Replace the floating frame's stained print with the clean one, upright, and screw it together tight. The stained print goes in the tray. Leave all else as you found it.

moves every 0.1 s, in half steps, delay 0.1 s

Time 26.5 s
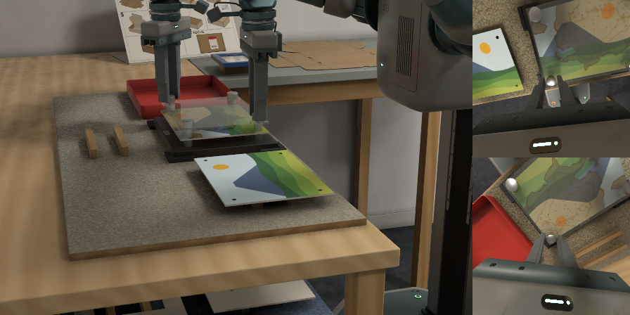C518 R461593644500600500444500417032e483521726 L509593604500600500491500600032e548497534

R501498502500648500500 L503498500500648500500e488540484
R501496502500648500500 L503500500500648500500
R501498502500648500500 L503500500500648500500
R501498502500648500500e509472491 L501500502500648500500e489540488
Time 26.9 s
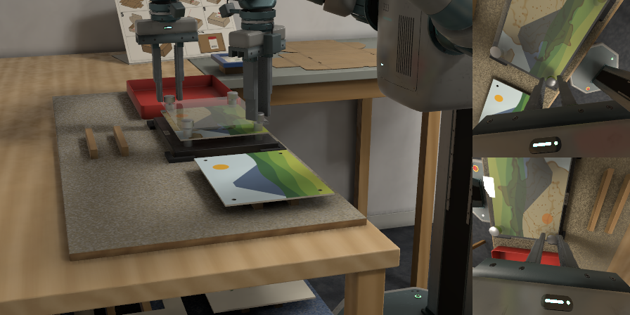C518 R461593644500600500401500485032e484517725 L509593604500600500568500573032e546504531

R503498500500648500500 L500498500498648501500
R503498500501648502500 L501498502500648500500
R503496500501648502500 L503498500500648500500e490536490
R503498500501648502500 L503498500500648500500
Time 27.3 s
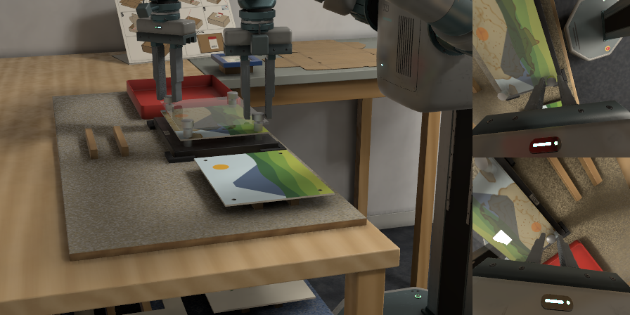C518 R461593644501600500423500564032e486512724 L509593604500600500600500499032e545510529

R501498502500648500500 L503498500501648502500e493532493
R501498502500648500500 L503498500500648500500
R501498502500648500500e515464482 L501498502500648500500e493532493
R503498500500648500500 L500500500500648500500
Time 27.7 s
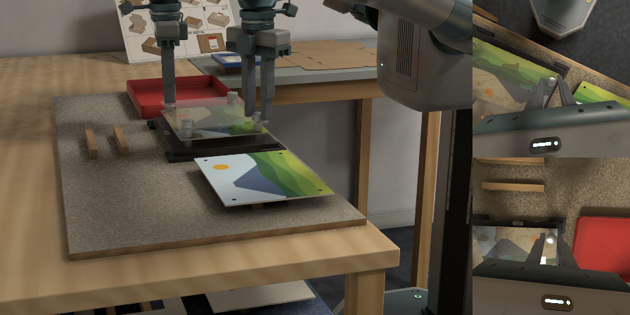C518 R461593644500600500495500600032e488507723 L509593604500600500566500425032e544515527

R503498500501648502500 L501500502500648500500e493532493
R503498500501624502500 L503498500500624500500
R501496502500580500500 L503498500500578500500
L501498502
